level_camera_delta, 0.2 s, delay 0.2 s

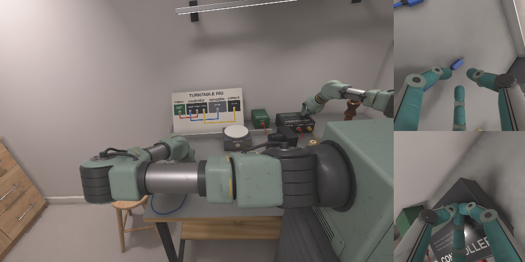R 562 544 997, -12 79 60, 15 61 -78, 0, tips 0 -6 147, 5 2 146, -5 2 146. L -94 568 678, 7 81 59, 8 -59 80, 28, tips 0 22 147, 19 -11 146, -19 -11 147. Base. Camera 629, -5 51 86, 99 10 0

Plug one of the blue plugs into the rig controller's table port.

R499509500499500500533t500525483i471484475m528485476 L491509501500500500499t500500500i500500499m500500500 B500500500
